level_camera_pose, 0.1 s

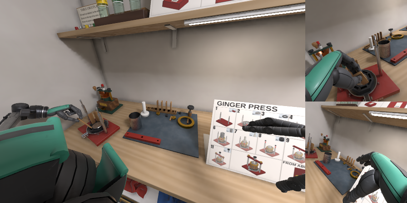R 237 232 141, -48 77 43, -12 -54 83, 96, tips 15 -12 123, 21 106 124, 4 106 125, -13 107 122, -28 104 102. L -454 350 465, 53 84 6, -51 37 -77, 3, tips 15 -36 124, 23 -55 125, 6 -54 125, -10 -43 56, -22 -42 51. Base. Head 46 26. Camera 504, -3 49 87, 100 7 0
R559558285452577543488446583096t500500500i500500500m500500500r500500500l500500500 L386588366553584506449537423003t500500500i500500500m500500500r500500500l500500500 B500500500 E500500

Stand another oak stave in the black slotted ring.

L385590365553584504447537424000t500486496i499506498m499508496r500501500 E499500
